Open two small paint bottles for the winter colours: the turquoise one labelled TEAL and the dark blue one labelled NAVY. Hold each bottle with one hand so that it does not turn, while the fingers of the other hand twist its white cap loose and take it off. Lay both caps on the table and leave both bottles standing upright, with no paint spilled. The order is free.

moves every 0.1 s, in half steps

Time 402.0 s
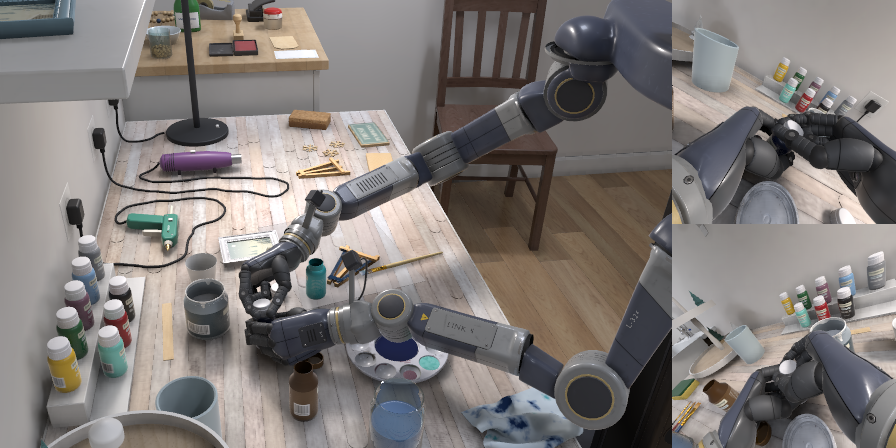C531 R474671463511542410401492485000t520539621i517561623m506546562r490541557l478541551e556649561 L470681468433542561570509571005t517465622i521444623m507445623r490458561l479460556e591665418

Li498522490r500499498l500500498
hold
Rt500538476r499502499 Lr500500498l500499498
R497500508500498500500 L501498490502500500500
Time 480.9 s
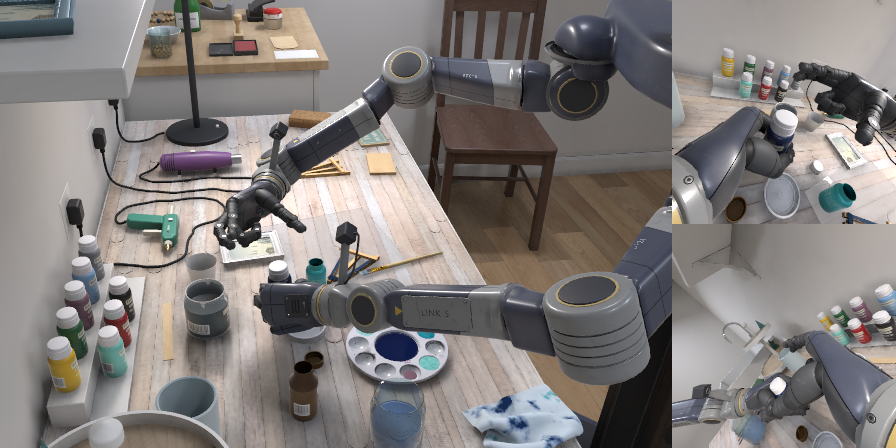C531 R474641476545510411412490454096t515488623i524605624m506606625r490540566l478539559e537606560 L479665469483554582598500520000t519461621i521449622m506449622r489456554l478458551e569610384

R502498500502502500500t500510501i500495501m500494500 L503498506i497516492
R504496502506514499500t500517501i500488501m500487500 L501502512500496502500i498519490
R507496507512526499500t500515501i500488500m500487500 L496504504500488502500e540630504
R511496507516532500500t500513500i500493499m500488500 L490504495500484502500i497515493
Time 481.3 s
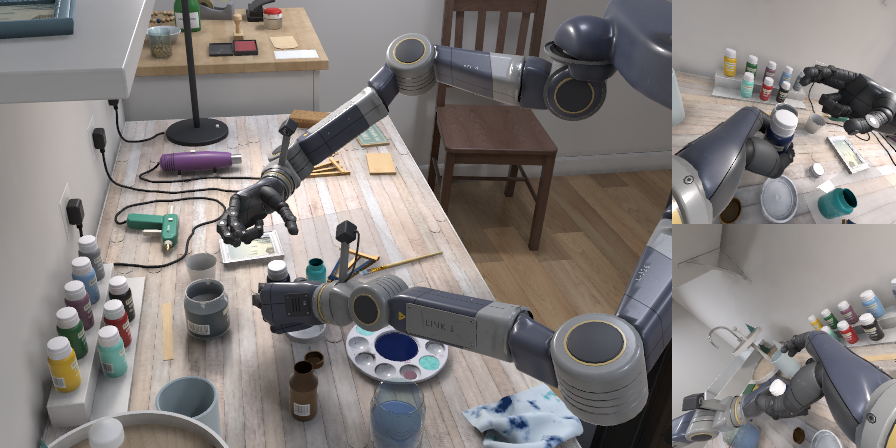C531 R474641476533515407406493465074t515504624i524592626m506593625r490540566l478539559e539601566 L478666470478554581597501525000t519461621i522450622m506449622r489456555l478458551e573624385

R512498505516532498500t500514500i500492499m500488500 L489502493500482504500
R509498507514532497500t500512500i500488500m500488500 L488504499500484504500
R507498507514532497500t500506500i500488500m500488500 L488508499500484502500
R508500505516532498500t500503500i500495500m500495500 L488508501500484504500
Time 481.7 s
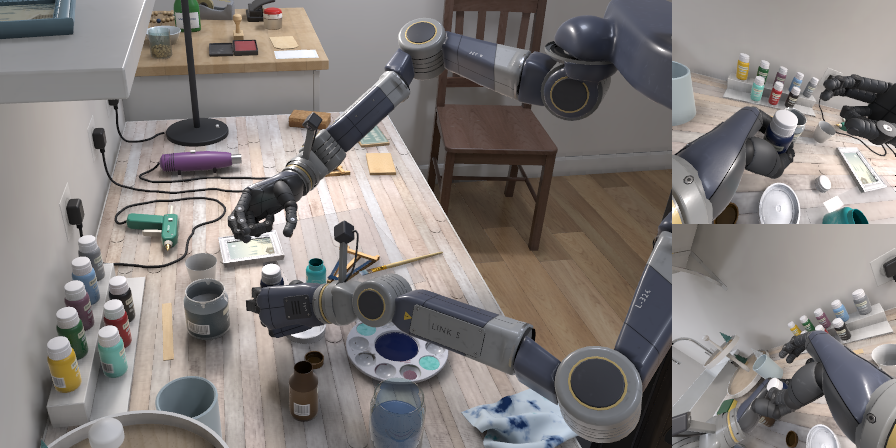C531 R475641477510525404401498489048t515516624i524580625m506579625r490540566l478539559e545597577 L474667469468554578593503537000t519461621i522450622m506449622r489456555l478458551e578640390

R510500503516530498500i500495500m500496500 L492508501500484504500
R512500501516530498500t500506499m500497499 L494510499500484502500
R512498499516530498500t502524495i499487498m500488497r500501498l501500498 L494512501500484502500
R510498503516530498500t500507499i500496499m500496499r500501500l501500500 L494512501498484504500
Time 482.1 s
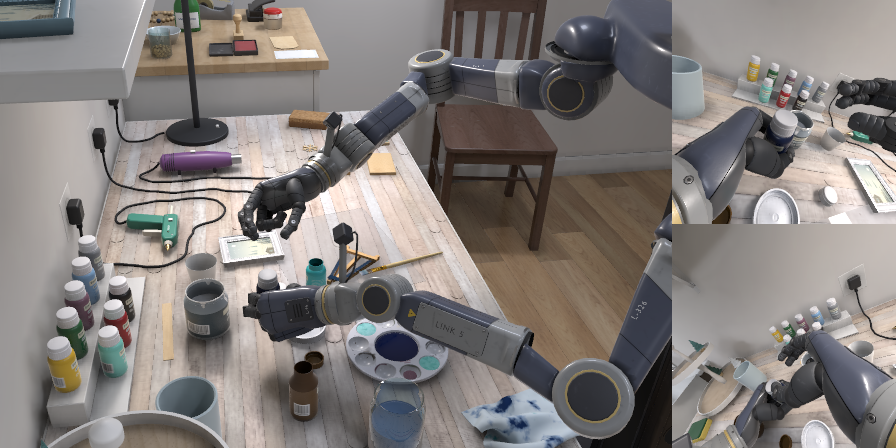C531 R476641478492536407400500508035t515524623i523574625m506574624r490540565l478539559e552614585 L472669469459553574589505546000t519461621i522450622m506449622r489456555l478458551e581650398

R506500503518528498500t500493501i500502500m500503501r500500501 L496512502500484504500
R501500492524514500500 L498512500500484502500
R498500476530496501500l500500501 L498514500500486502500
R497502470534488501500 L498520500500488502500
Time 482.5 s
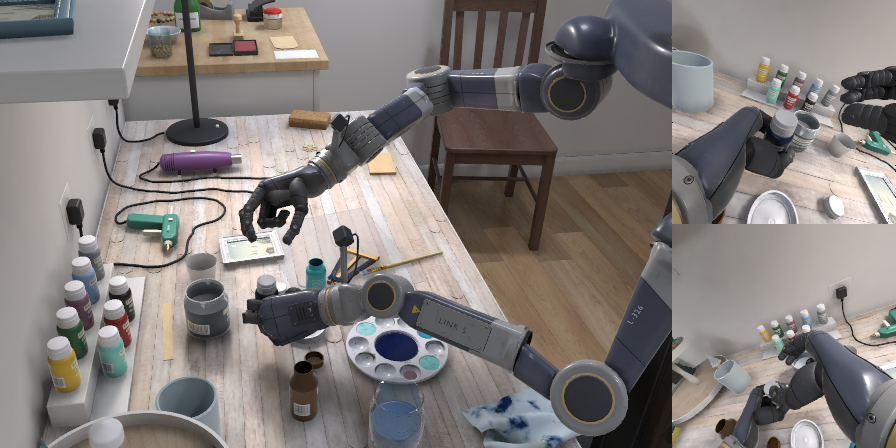C531 R475642475484554417401497516043t515518624i523576625m506576625r490540566l479539560e551620581 L471673469449553568582507557000t519461621i522450622m506449622r489456555l478458551e584657406

R497502472534486501500 L498526500500490502500
R499506474534486501500 L500528500
R498508476534486501500 L502526500
R498512476534486501500 L502524498
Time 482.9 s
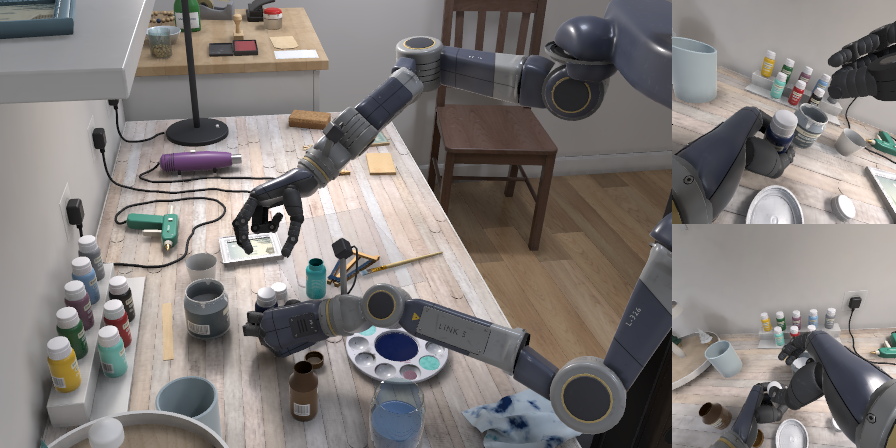C531 R475645470492573433400493504044t515517624i523576625m506576625r490540566l479539560e543604574 L470679469447553566580507559000t519461621i522450622m506449622r489456555l478458551e586660411

R498514478534488501500 L502518498
R500516480534488501500 L502514500
R502518482534486501500e481462450 L502510500
R502520484534486501500e483466448 L502504500
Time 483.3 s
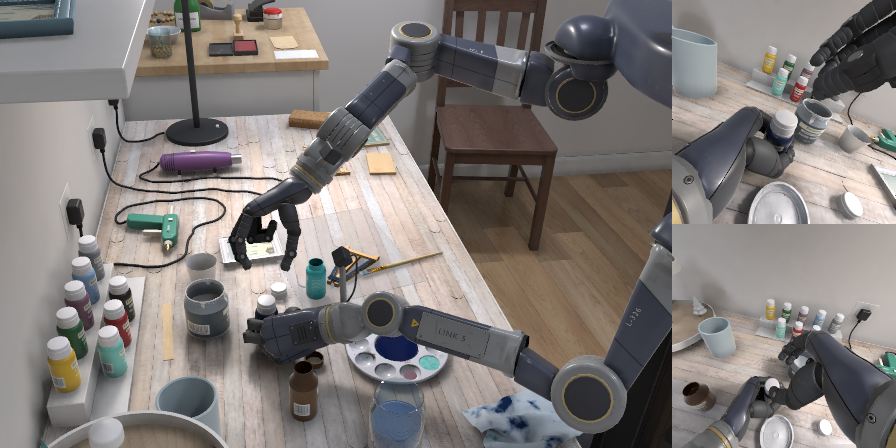C531 R474649467497588453401492492044t515517624i523576625m506576625r490540566l479539560e539594564 L470683469446553566580507559000t519461621i522450622m506449622r489456555l478458551e587661412

R499520486532486501500
R501520486532486501500
R501522488534488501500
R501522488534488501500
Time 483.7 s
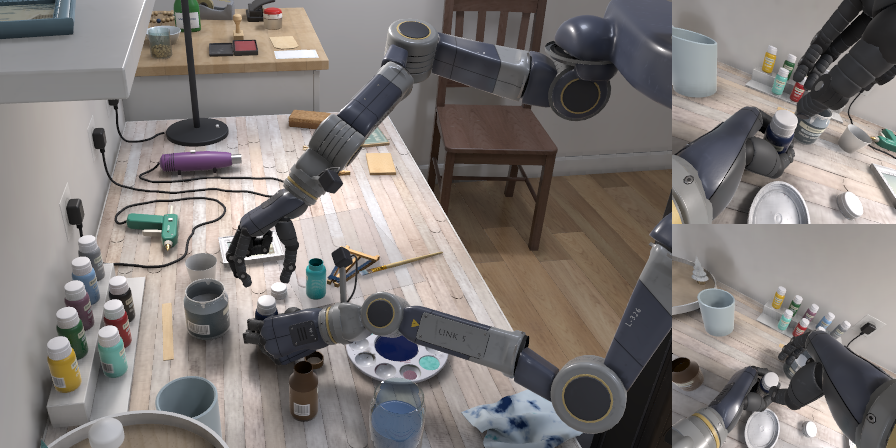C531 R474655465500597476402495481044t515517624i523576625m506576625r490540566l479539560e536591553 L470683469446553566580507559000t519461621i522450622m506449622r489456555l478458551e587661412

R501522488534486503500
R503522488534486503500e493496445
R503520488530488501500e495496445
R503512494518494500500
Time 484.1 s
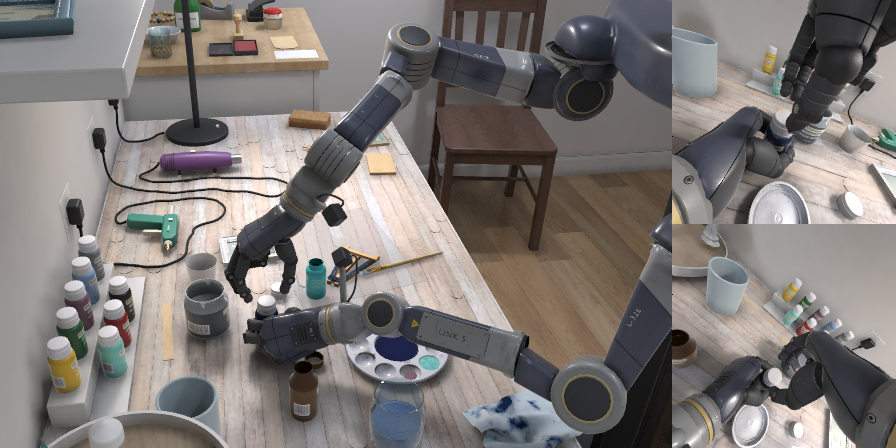C531 R474659464500600498404499471044t515517624i523576625m506576625r490540566l479539560e534590542 L470683469446553566580507559000t519461621i522450622m506449622r489456555l478458551e587661412

hold
R502498502
hold
R502498500
hold
R502500500
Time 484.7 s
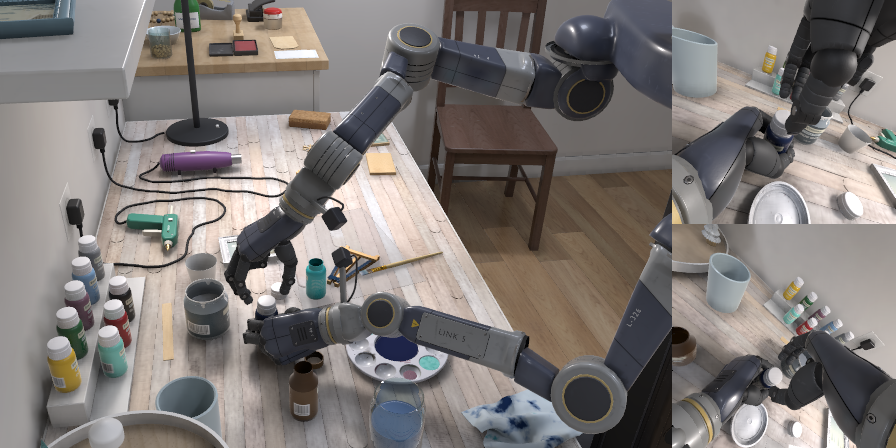C531 R474660463500600500404500471044t515517624i523576625m506576625r490540566l479539560e534590540 L470683469446553566580507559000t519461621i522450622m506449622r489456555l478458551e587661412

hold
R502500502
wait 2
R502500500
R502506500
R502512500
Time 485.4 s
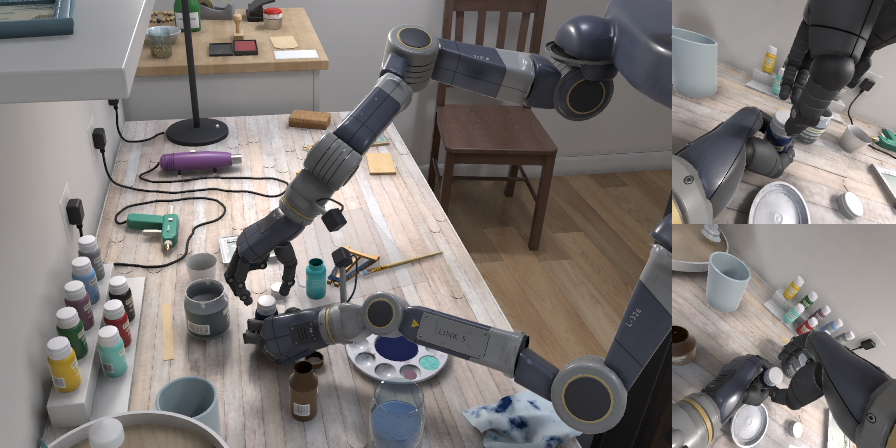C531 R474661464500600500404500471044t515517624i523576625m506576625r490540566l479539560e534590540 L470683469446553566580507559000t519461621i522450622m506449622r489456555l478458551e587661412

R502516500
R502518500
R502518500
R502514500
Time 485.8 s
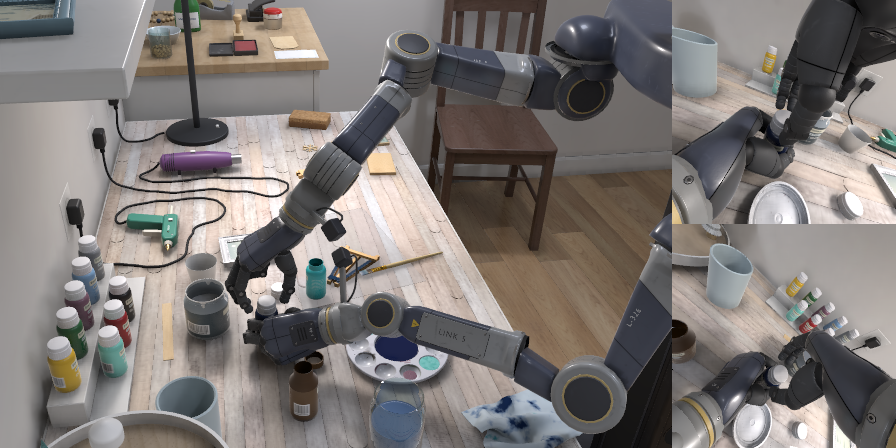C531 R474665464500600500404500471044t515517624i523576625m506576625r490540566l479539560e534593540 L470683469446553566580507559000t519461621i522450622m506449622r489456555l478458551e587661412

R504508500
hold
hold
Rt500505500i500497500m500496500
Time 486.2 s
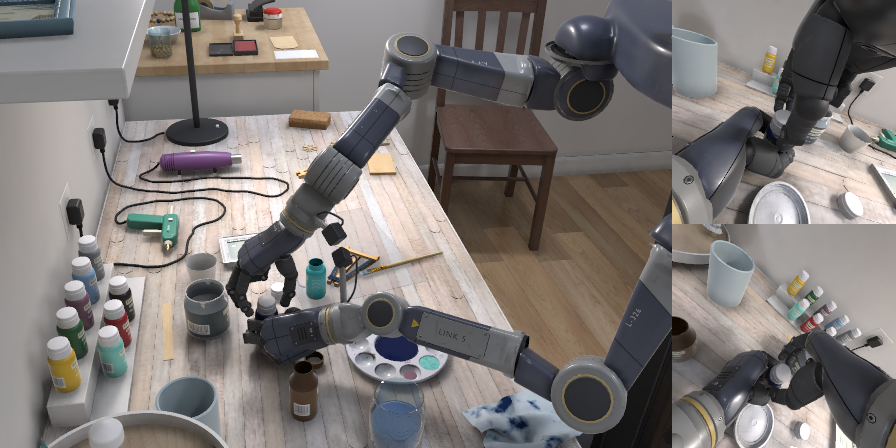C531 R474666464500600500404500471044t515517624i523576625m506576625r490540566l479539560e534593540 L470683469446553566580507559000t519461621i522450622m506449622r489456555l478458551e587661412

Rt500512500i500489500m500489500
Ri500489500m500489500
Rt501513497i500494499m500495498r500500499l500500499
Rt503530489i499488496m500489495r500500497l500500497
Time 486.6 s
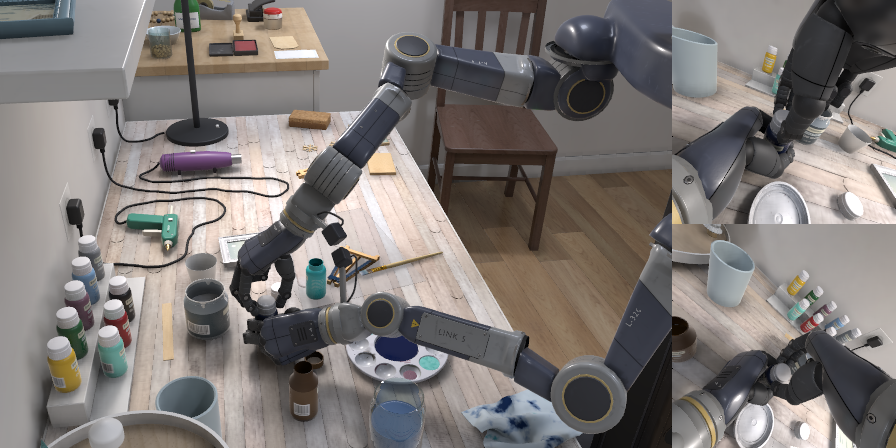C531 R474666464500600500404500471025t515527624i524568625m506567624r490540566l479539559e534593540 L470683469446553566580507559000t519461621i522449622m506449622r489456555l478458551e587661412

Rt506546475i497479491m499480490
Rt507548472i497475490m499477489r500500497l501500497
Rt507548471i496473489m499475488r500500497l501501498
Rt507548471r500500497l501501498
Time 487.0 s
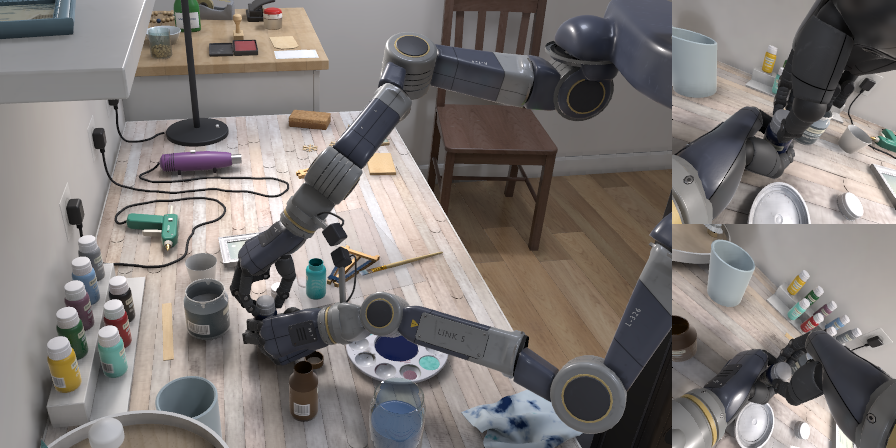C531 R474666464500600500404500471022t516530624i522567625m506566624r490540562l479540556e534593540 L470682469447553566580507559000t519461621i522449622m506449622r489456555l478458551e587661412

Rt506546474i496474490m499476489r500500497l500500498
Rt505543477i500476491m499479491r500500497l500500498
Rt503537482i501480494m501484493l500500498 Lt499467482i498512494m499512492
Rt502532486i500484495m502487495r500501497l500501498 Lt497488495i499504498m499504497
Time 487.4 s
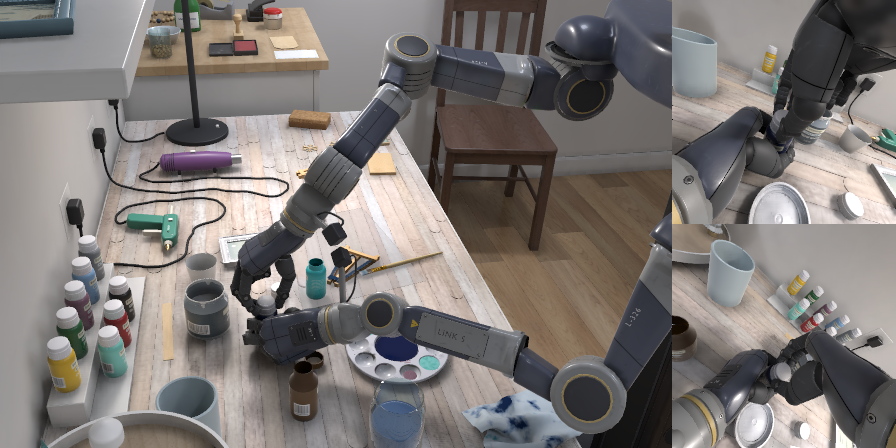C531 R474666464500600500404500471022t517529624i524566625m506565624r490540559l479540553e534593540 L470683469447553566580507559000t520461621i524450622m504449622r490456555l478458551e587661412

Rt500528489i498487496m501489496l500501498 Lt500501500i499499500m501499500
Rt499523492i498489497m500491497 L504498500t499502500i498497501m502498500
Rt499520493i499491497m501493497r500501499l500501499 Lt498503500i500497501m501497500
Rt499519494 Lt498503500i500497500m500497499
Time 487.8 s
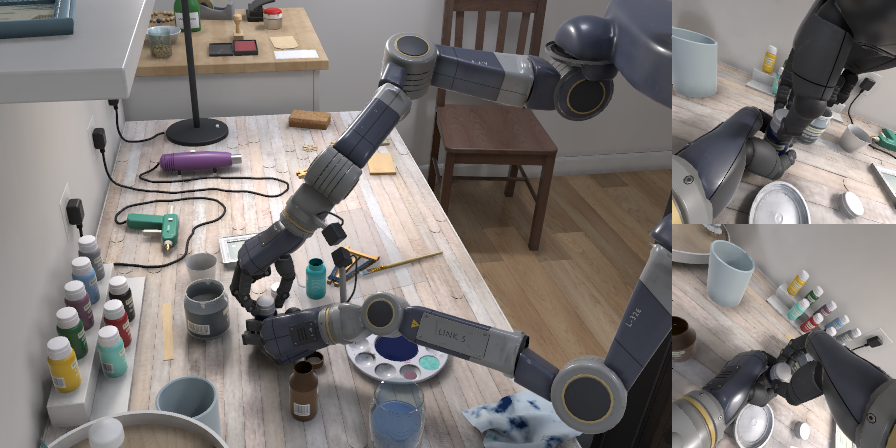C531 R474666464500600500404500471023t516528624i524567625m506566625r490541557l478541551e534593540 L470683469447553566580507559004t520465622i523446623m506445623r490457555l478458551e587661412

Rt500522493i498489497m500490497r499502499 Lt497515502i501483501m500483501r500501502l500502504
R502498500t502529489i497484495m499485494 Lt496525502i501473501m500473501r500502506l500501503
Rt504536484i497481494m499482492 Lt497518502i500479502m500476502r500503506l501502506
Rt504537483 Lt498507501i500491501m500490501r500501506l501500503
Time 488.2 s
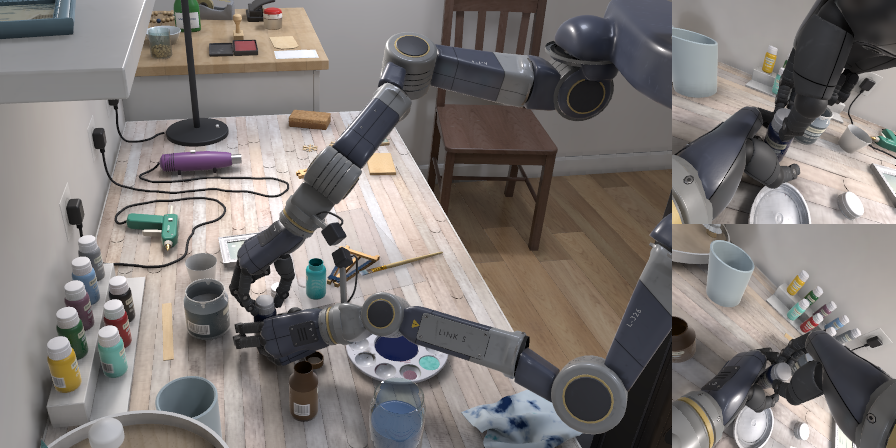C531 R474666464500600500404500471023t515529624i524567625m506567625r490543556l478542551e534593540 L470683469446553566580507559049t516485624i524422625m506421624r490459560l478460554e587661412

Lm500500501r500501504l500500503
Rt504536484 Lr500500504l500500502
Rt504534485i497482494m500483493 Lm500502500
Rt504532486i497483494m500484493 Lm500501500r500500503
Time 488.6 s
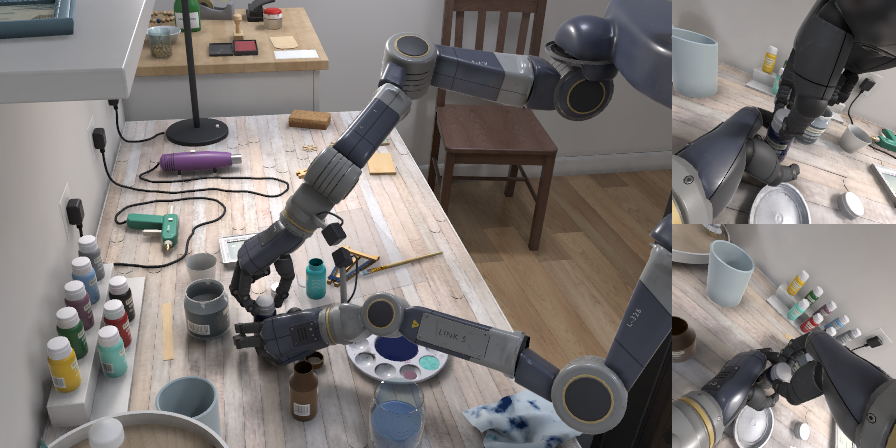C531 R474666464500600500404500471022t515529624i524567625m506567624r490543556l478542551e534593540 L470683469446553566580507559049t515485624i524422625m506421625r490460565l478460558e587661412

Rt503531487i497484495m500485494 L504498498l501500501
Rt503529488i498485495m500486494 L504498496r500500502
Rm500486495 L504498496
Rt503529489 L504498498l500501501
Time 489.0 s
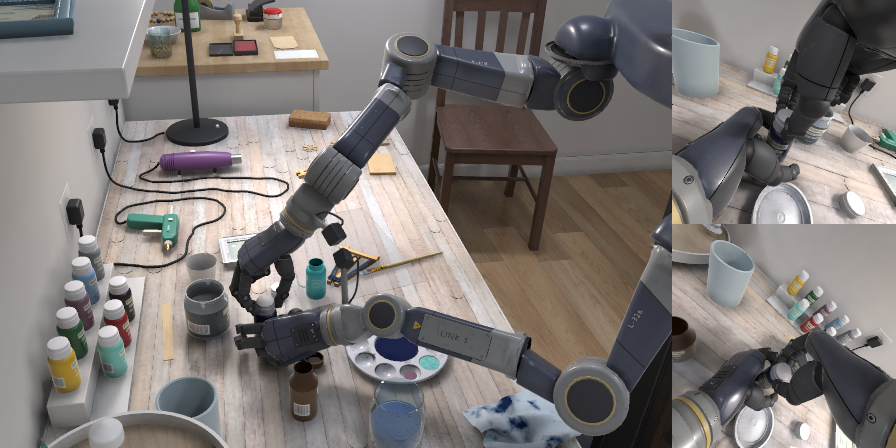C531 R474666464500600500404500471023t515529624i524567625m506567625r490543556l478542551e534593540 L471683468446553566580507559048t515485624i524422625m506421625r490460567l479460559e588662412

Rt503528489 L504498498
L504498498
Rt503527490i498486496m499487495 L504498498r500500499
hold
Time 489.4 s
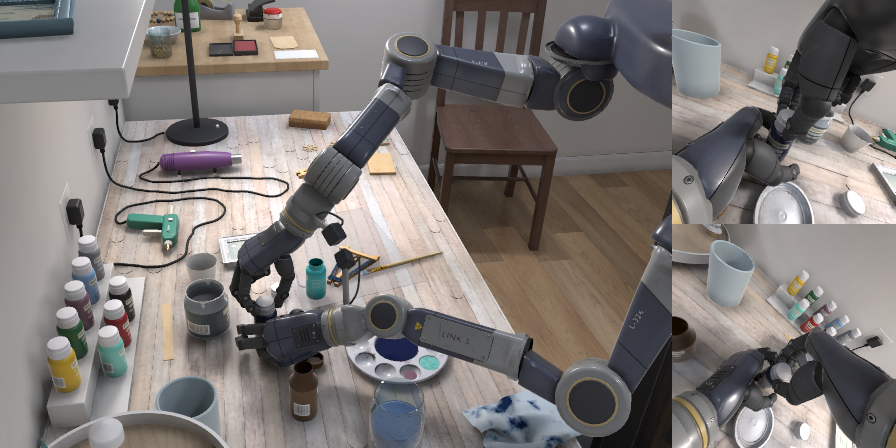C531 R474666464500600500404500471023t515529624i524567625m506567625r490543556l478542551e534593540 L471682468446553566580507559048t515485624i524422625m506421625r490460567l478461560e588662411

L502500498
R502500500
R502502500 L502498498
R502506500t503525491 L507496495506500503500
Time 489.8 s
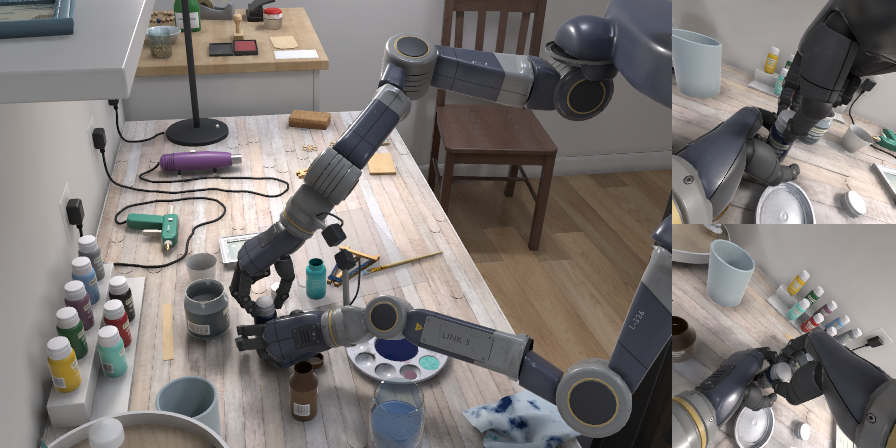C531 R474667464500600500404500471023t515529624i524567625m506567625r490543556l478542551e534594540 L471683467446553566580507559048t515485624i524422625m506421625r490460567l478461560e589662411

R502510502 L511494489510498503500e515506493
R502512502 L514494485512498503500e519508494
R502512500 L514494485512498505500e520510498
R502508500m500488495 L513494487512498505500
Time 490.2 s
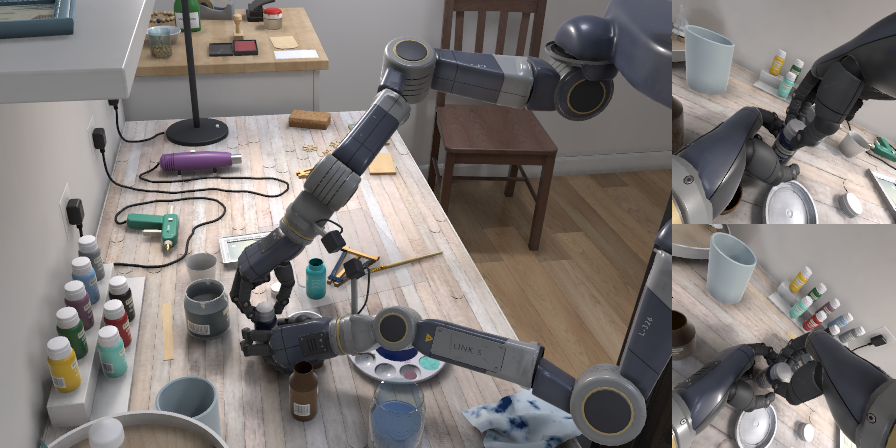C531 R474670464500600500404500471023t516529624i524567625m506567625r490543556l478542551e534595540 L473681465444546569579505561048t515485624i524422625m506421625r490460567l478461560e593664410

R502506500t502525491 L513494489512498503500
L509496493508498503500
R504500500
hold
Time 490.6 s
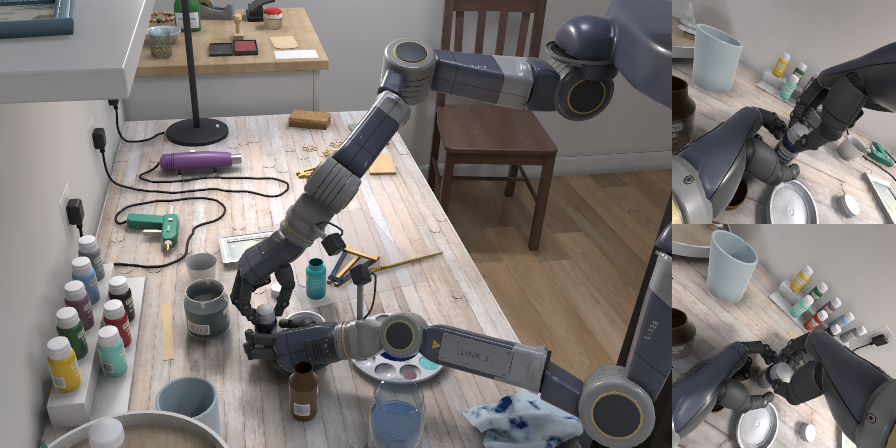C531 R474671464500600500404500471023t516529624i524567625m506567625r490543556l478542551e534596539 L475681463442541571578503562048t515485624i524422625m506421625r490460567l478461560e596666411

hold
R502498500 L502498500
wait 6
L500500500
R500498502 L498500500t500496500i500504500m500504500
Lt500488500i500512500m500512500
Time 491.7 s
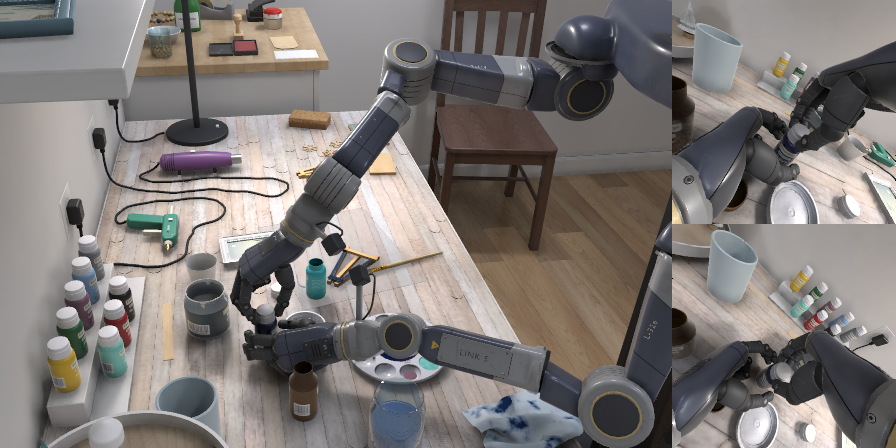C531 R474671464500600500404500471023t516529624i524567625m506567625r490543556l478542551e534596539 L474681463442541571578503562047t515484624i524422625m506422625r490460567l478461560e596665411

R502498500 Lt500488500i500512500m500512500
Lt500494499i499503499m500502499r500500499
Lt502477493i498510497m499509496r500500497l501500498
Lt505457481i497520493m499519491
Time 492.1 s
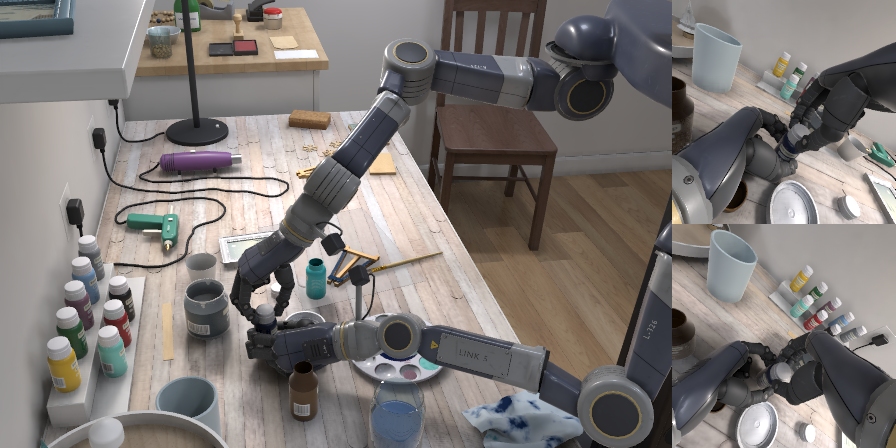C531 R474671464500600500404500471023t516529624i525567625m506567625r490543556l478542551e534596539 L474681463442541571578503562031t515476624i523430625m506429625r490460566l479461559e596665411

R502498500500494502500 Lt507449472i497527490m499525488r500500497l501500497
R502500502500468500500e500508518 Lt507451473r500500497l501500497
R504500502500442498500 Lt507450472i497530489m499527488r500500497
R502498502500432500500i497485495 Lt507450471r500500497l500500498
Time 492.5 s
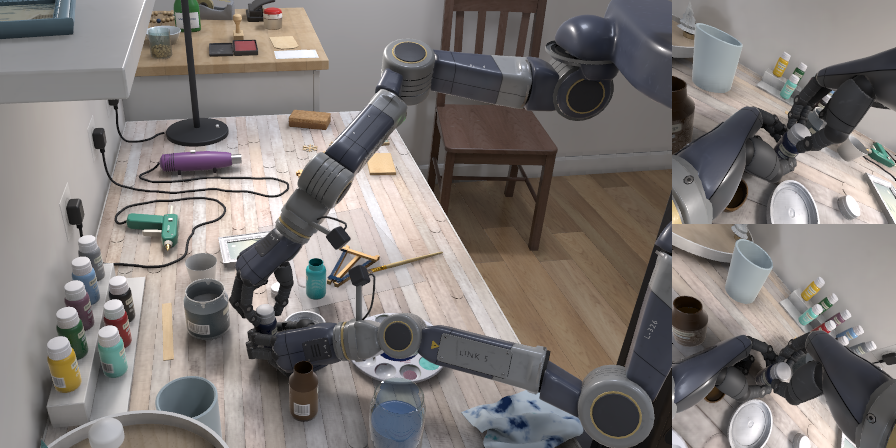C531 R474671464501600500413501450023t517529624i524567625m506566625r490543556l478542551e534598543 L474681463442541571578503562028t515474624i522431625m506430624r490460562l479461556e596665411

R502498502498432502500t501527490i497484495m500487495 Lt506453474i498527490m499524490r500500497l500500498
R502498500500432502500 Lt505457479i499522493m500520492l500499498
R502498500500432502500t501528489e501546490 Lt504462483i499519494m500518493r500499497l500499498
R502498500500450500500 Lt503467487i498517495m500515495l500499498
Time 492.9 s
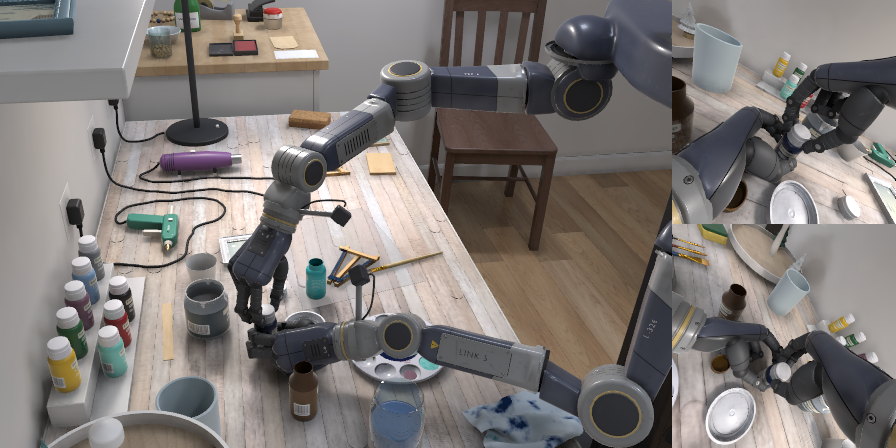C531 R474671464500600500449500414023t516529624i524567625m506566625r490543556l478542551e534608547 L474681463442541571578503562029t515475624i523431625m507430625r490460559l479460553e596665411

R504498500500476500500 Lt503471489i499515496m499514495
Lt502473491i499514497m499513496r500499499l500499499
Lt502475492i499513497m499512496l500499499
Lr500499499l500499499
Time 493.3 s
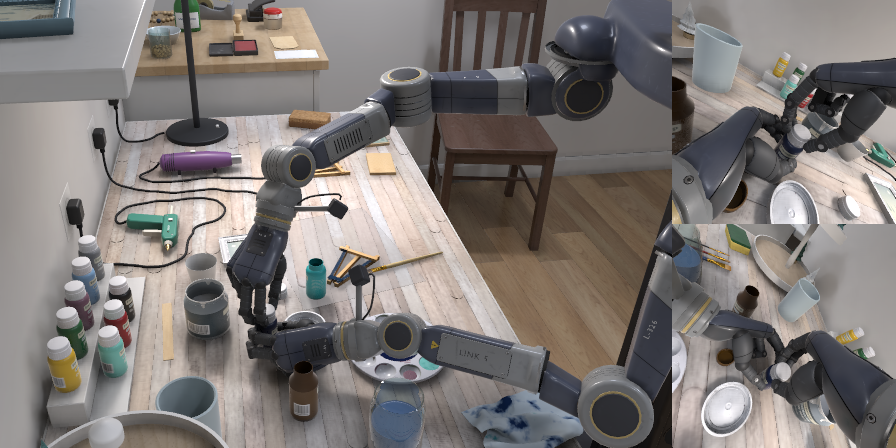C531 R474671464500600500458500409023t516529624i524567625m506566625r490543556l478542551e534610546 L474681463442541571578503562030t515475624i524431625m506430625r490459557l478459551e596666411

Lr499499499
Rt500520494i498488497m500491497 Lt504469489i498515496m500515495
Rt500506498i499497499m500497499 Lt505462484i497519494m499518493r499498499
Rt500499500i500501500m500501500 Lt505459482i497521493m499520492
R502500500t500498500i500502500m500502500 Lt505458481
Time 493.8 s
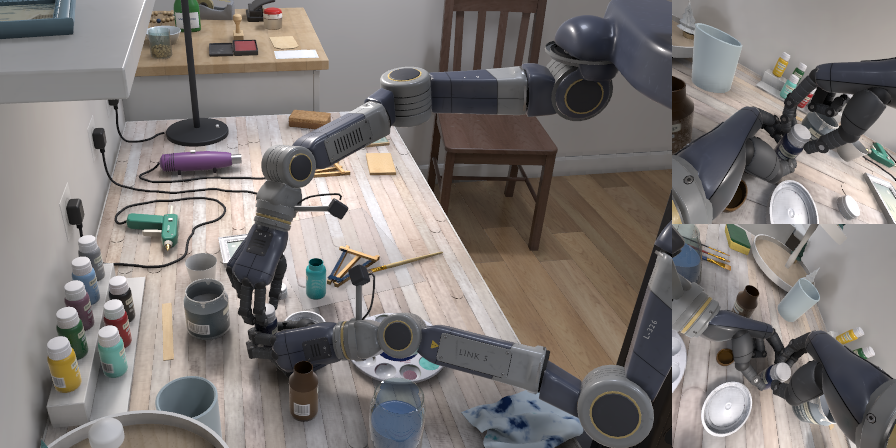C531 R474671464500600500458500409025t516527624i523568625m506567625r490543556l478542551e534610546 L474681463442541571578503562029t515475624i523431625m506431625r489457556l478458551e596666411

Rt500497500i500503500m500503500
Rt500496500i500504500m500504500 Lt505459482
Rt499495500m500505500r500498503l500500503 Lt505462484i498519494m499518493
Ri500501500m500502500r500498506l501498505 Lt504465486i498517494m500516493
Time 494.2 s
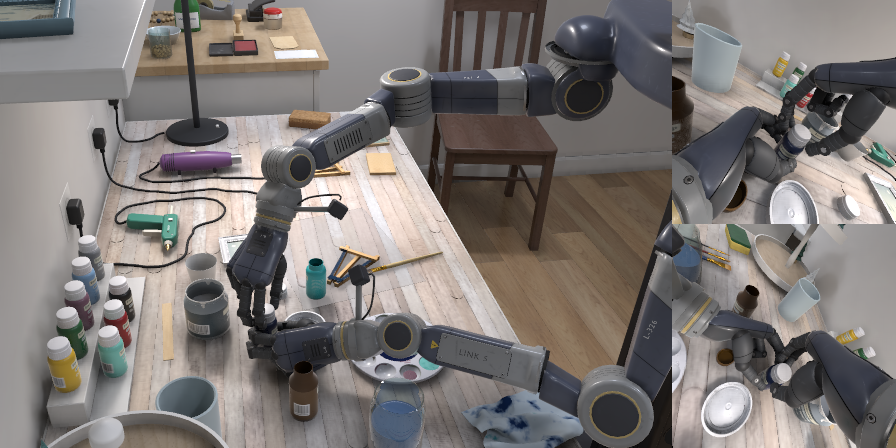C531 R474671464500600500458500409035t516522624i524572625m506572625r490541558l478542553e534610545 L474681463442541571578503562029t515475624i523431625m506431625r489457556l478458551e596665411

R502498500500506502500t499498500r500499504l500499503 Lt504468488i498516495m500515494
R502498500500530502500r500500502l501498505 Lt504470489i499515495m500514495
R502496500500554500500r500500502 Lt504470490i499514496
R504496500500564500500 Lm499513496
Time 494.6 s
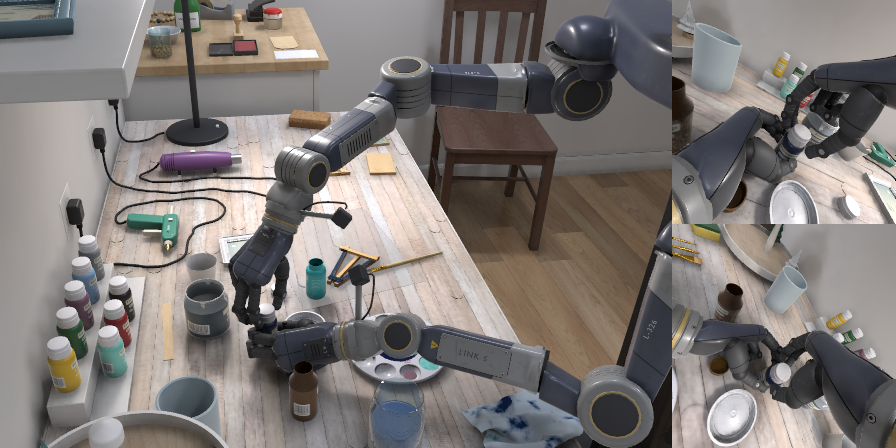C531 R474671464500600500440500420036t515521624i524572625m506572625r490541562l479539558e534606547 L474681463442541571578503562029t515475624i524431625m507431625r489457556l478458551e596665411

R504498500500566500500r500500502l500500502
R502500498498566500500r500500502e496474476
R502498498498570500500r500500502e495502469 Lt503469489i498515496m499514495
R502498500500580500500r500500502 Lt504467487i498516495m499515494
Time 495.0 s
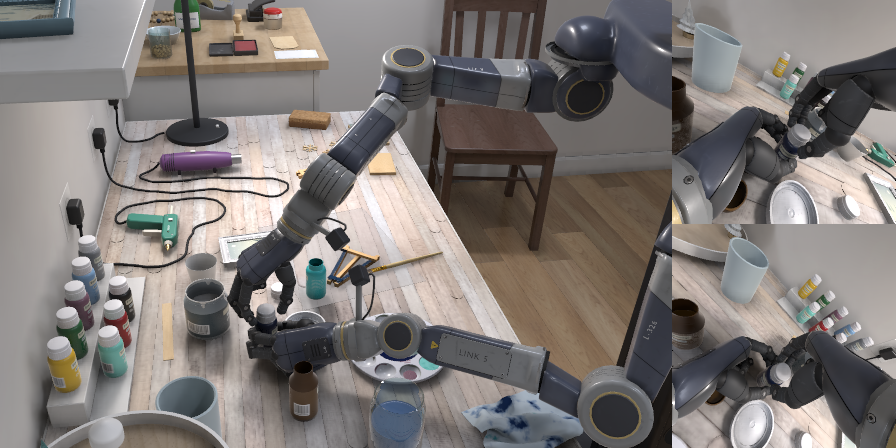C531 R474671464500600500406500466036t515521624i524572625m506572625r490541565l478539560e534600543 L474681463442541571578503562029t515475624i524431625m506431625r489457556l478458551e596666411

R502498500500590500500 Lt504466487i498517495m500516494
R502498500500596500500 Lt504462484i498519494m500518493
R502500500500598500500e510506397 Lt505460482i497520493m500519492
R502498500500592500500 Lm499519492
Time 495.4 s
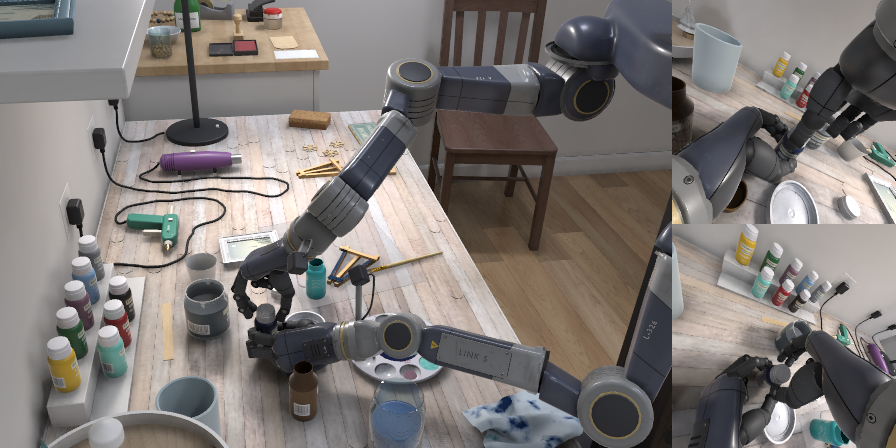C531 R474671464500600499404500528036t515521624i524572625m506572625r490541565l478539560e534600526 L474681463442541571578503562029t515475624i524431625m507431625r489457556l478458551e596666411

R504498500502584500500 Lt505461483
R506500501502562498500 Lt505462484i498519494m498518493
R506498501500530498500 Lt504464485i498518494m499517493
Lt504466487i499517495m499516494
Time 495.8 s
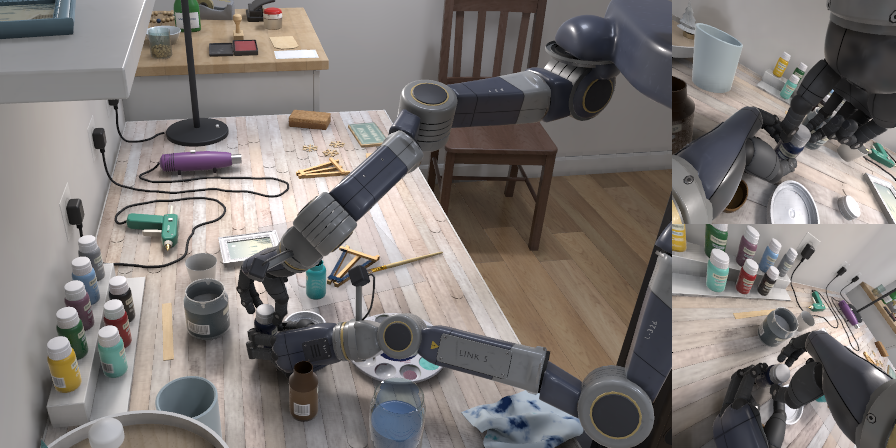C531 R474670463500600500426500567036t515521624i524572625m506572625r490541565l478539560e539604509 L474681463442541571578503562029t515475624i523431625m506431625r489457556l478458551e596665411

Lt504468488i499516495m500515494
Rt500504500i500496500m500497500 Lt503469489i499515496m499514495
Ri500495500m500496500 Lt503470490
Rt500504500i500495500 Lt503471490i498514496
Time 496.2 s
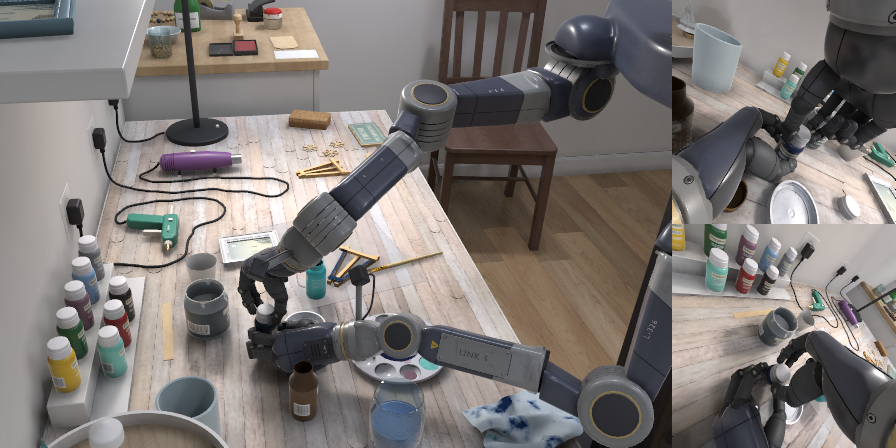C531 R474670463500600500426500567029t515524624i524568625m506569625r490541565l478539560e539604509 L474681463442541571578503562029t515475624i524431625m506431625r489457556l478458551e596665411

Rt500503500i500496500m500496500 Lt503472490m500513495
R502498502t500499500i500499500m500499500
Rt501518495i499491497m500493497r500500499l501500499 Lt504468489i498516496m499515495
Rt503533487i498484494m500486494r500500497l501500497 Lt505462484i497519494m499518493
Rt504539483i497480493m499483493 Lt505461483m499519492
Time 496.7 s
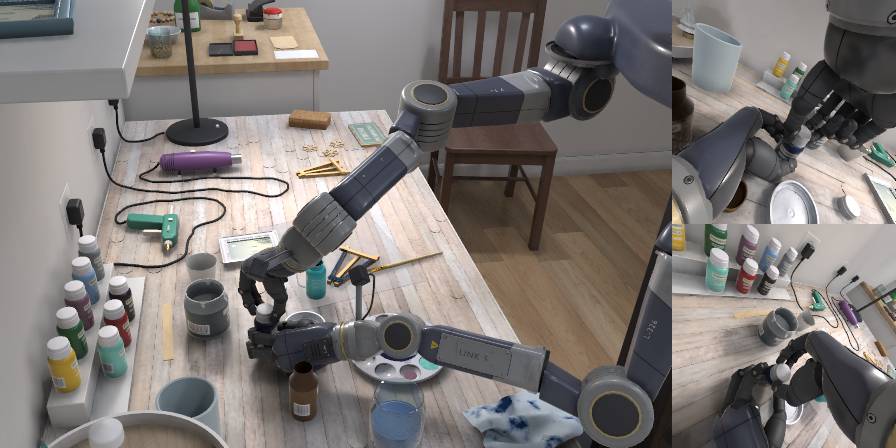C531 R474670463500600500426500567024t515527623i524566625m506566624r490541564l479539558e539604509 L474681463442541571578503562029t515475624i524431625m506431625r489457556l478458551e596665411

R502498502500494500500i497480493m499483493r500500497 Lt504462484m499518493
R502498502500466500500t505537483i497479492m499482492r500500497l501500498 Lm499518493
R502498502500436500500t505533486i497480493m500484493l501501498e474476578
R502498504500418500500t503528490i497483495m500487495r500500497l500500498 Lt504465486i499518494m500516493
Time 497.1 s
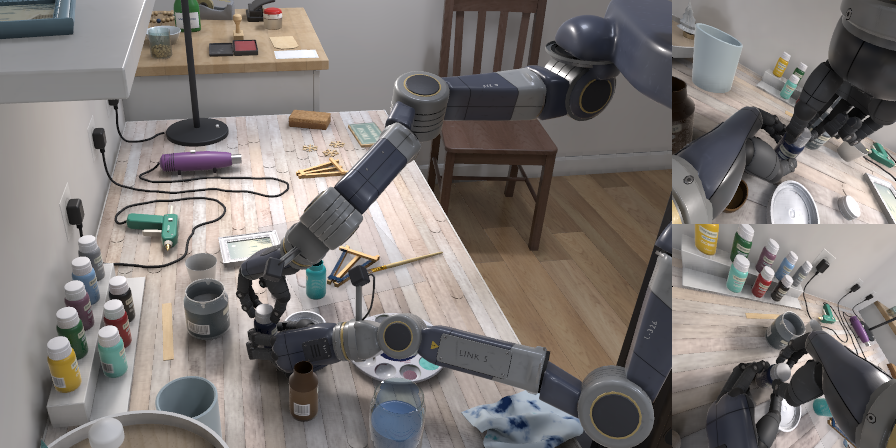C531 R474671463500600500411500546022t516528623i524566625m505565624r490540561l479540555e536601518 L474681463442541571578503562029t515475624i523431625m505431625r489457556l478458551e596665411

R502496504500404500500t502527490i498485495l500500498 Lt503467487i499517495m500515494
R504496502498398500500t501525491m501490496r500501497l500500498e488500603 Lt503468488
R502498500498404500500t500522493i499487496m501491497l500501498e497502586 Li498516495m500514495
R502498500498412500500t500518495i498489497m501493498r500501498l500501498e500504562 Lt503469489
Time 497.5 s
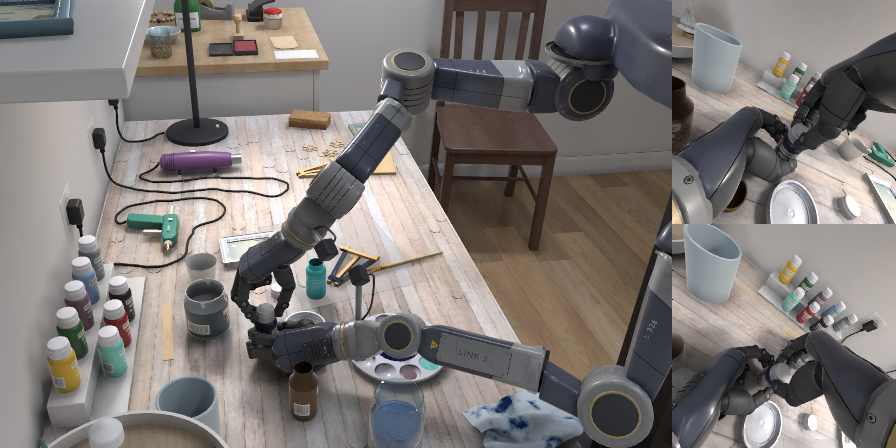C531 R474670464500600501401500485023t517528624i524566625m506565624r490541558l479540553e533600539 L474681463442541571578503562029t515475624i524431625m506431625r489457556l478458551e596665411

R502498500498420500500t499516496i498490497m500494498r500501498
R502498500498428502500t500515496i498491498l500501499
R502500500498434502500t499513497i499492498m500495499r500501499l500501499
R502500500500434500500t500517495i499490497m500494497 Li498515496
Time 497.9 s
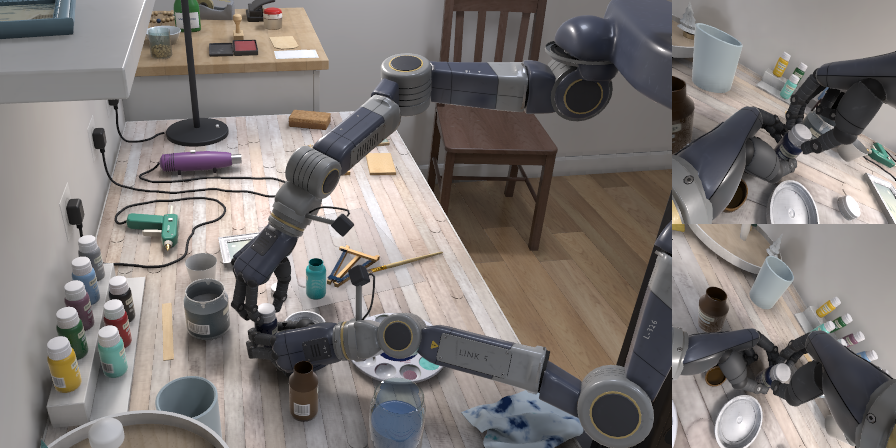C531 R474670464500600500430500429024t516527624i524566625m506565625r490542556l478541551e534606547 L474681463442541571578503562029t515476624i524432625m506431625r489457556l478458551e596666411

R502498500500432500500t500520494i499489497m500492497
R502500500500430500500t501524492i498487496m500490496r499501500
R502500500500436502500t501522493i498488496m500491497
R504500500500462502500
